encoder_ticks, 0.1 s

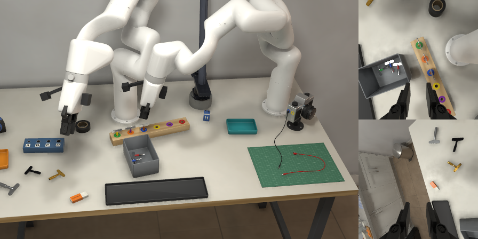R joints -44 -28 16 147 18 28 70, 453 -535 273, 48 -23 -85, -80 29 -53, 31. L joints 62 25 11 99 1 44 -29, 243 -266 163, -3 -23 -97, -99 17 -1, 30. Camera 1741 -402 1309, -77 14 -62, 14 99 4
1550,1734,2229,3724,2251,2371,2840,31,2748,2332,2178,3177,2062,2550,1713,30

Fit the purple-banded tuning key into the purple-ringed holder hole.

1645,1743,2135,3751,2327,2305,2661,31,2778,2378,2173,3166,2050,2500,1770,30
